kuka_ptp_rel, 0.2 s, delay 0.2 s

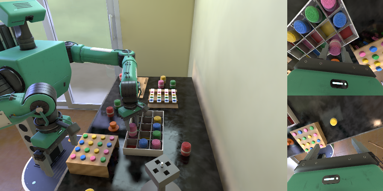R joints 114 72 -101 110 101 -98 38, 509 -415 241, 0 0 -100, 0 -100 0, 110. L joints 86 5 -89 77 86 -90 36, 611 -76 101, 0 0 -100, -57 -82 0, 42. Torso joints 480. Base. Camera 873 -715 684, -25 82 -51, 96 28 -4

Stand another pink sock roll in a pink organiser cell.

R: PTP_REL {A1 -0.05, A2 0.03, A3 -0.03, A4 0.04, A5 -0.04, A6 0.06, A7 0.00}
L: PTP_REL {A1 -0.47, A2 -0.32, A3 -1.47, A4 -0.56, A5 -0.08, A6 1.59, A7 -0.08}
L: GRIP(37.5)
